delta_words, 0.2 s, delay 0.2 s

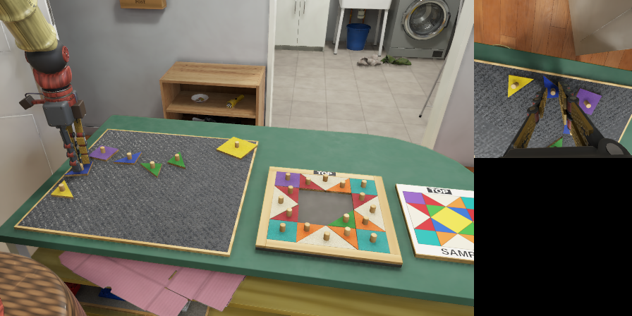R -417 537 814, 0 100 0, -4 0 100, 26. Camera 1430, -1 55 84, 100 1 0

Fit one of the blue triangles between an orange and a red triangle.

R down 3 near 1 tipaway 0
